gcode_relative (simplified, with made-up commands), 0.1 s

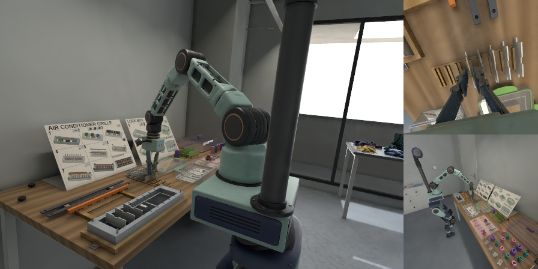R 550 -238 806, 0 0 -100, 100 -3 0, 17. Base. Camera -138 610 1211, 44 -88 -17, -88 -46 8

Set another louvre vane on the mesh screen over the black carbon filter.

G91 G1 X-0.1 Y0.1 Z-0.8
